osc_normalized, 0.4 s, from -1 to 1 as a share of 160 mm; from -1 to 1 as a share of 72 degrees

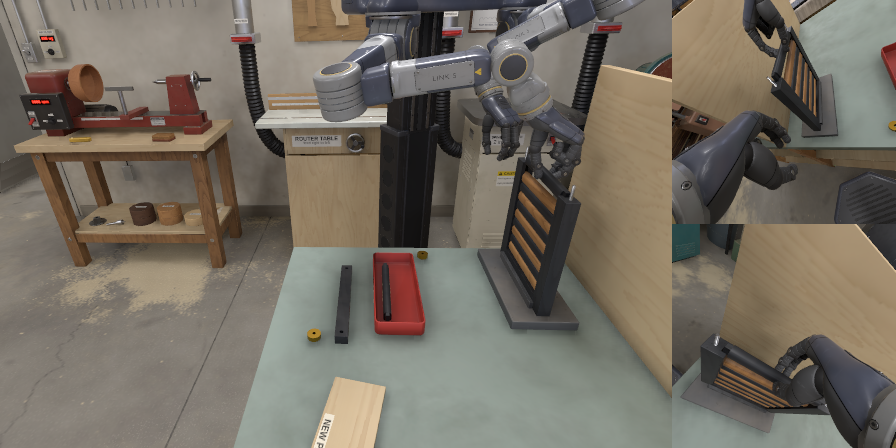R 478 -94 285, -4 1 -100, 52 85 -1, 12, tips 15 33 125, 24 59 125, 6 60 125, -10 43 56, -22 42 51. L 254 2 247, -1 0 -100, -100 0 1, 33, tips 15 -23 124, 23 -71 125, 6 -70 125, -10 -41 66, -22 -39 59. Base. Camera 973 -791 578, -80 37 -47, 44 90 -3

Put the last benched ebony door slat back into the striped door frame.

[0.000, -0.001, -0.026, 0.003, -0.003, 0.000, 1.00, 0.000, 0.000, 0.000, 0.000, 0.000, 0.000, 0.000, 0.000, 0.000, 0.000, 0.000, 0.000, 0.000, 0.000, 0.000, 0.002, 0.000, 0.000, 0.000, 0.000, 0.000, 0.30, 0.000, 0.000, 0.000, 0.000, 0.000, 0.000, 0.000, 0.000, 0.000, 0.000, 0.000, 0.000, 0.000, 0.000, 0.000, 0.000, 0.000, 0.000]
